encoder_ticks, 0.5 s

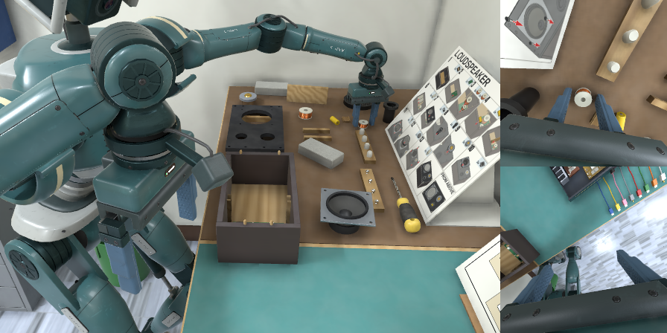R joints 123 63 -89 104 -66 115 -133, 382 -313 309, 0 0 -100, 0 -100 0, 110. L joints 90 61 -108 44 -77 77 -78, 489 605 19, 1 0 -100, -86 -51 -1, 42. Torso joints 321. Base. Camera 606 -600 656, -31 76 -57, 93 38 0
3445,2760,1040,3226,1294,3360,530,110,3071,2746,820,2552,1172,2924,1159,42,321,0,0,2048

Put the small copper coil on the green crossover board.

3445,2760,1040,3226,1294,3360,530,110,3073,2747,820,2553,1171,2925,1159,1,321,0,0,2048
